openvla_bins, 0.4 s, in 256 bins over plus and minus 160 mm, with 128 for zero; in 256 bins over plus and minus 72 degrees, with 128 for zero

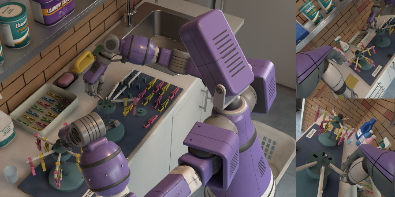R -218 -22 1899, -3 75 67, -71 45 -54, 5, tips 15 35 125, 24 55 126, 7 55 125, -10 44 56. L -205 156 1340, -1 73 68, 62 54 -57, 90, tips 15 6 124, 23 -99 125, 6 -99 125, -10 -40 66. Base. Camera 1477, 1 -73 -68

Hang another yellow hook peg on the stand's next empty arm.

128 128 128 128 128 128 56 128 124 127 128 136 127 128 135 128 128 127 132 128 128 128 128 128 128 239 128 128 128 128 128 128 128 128 128 128 128 128 128 128 128
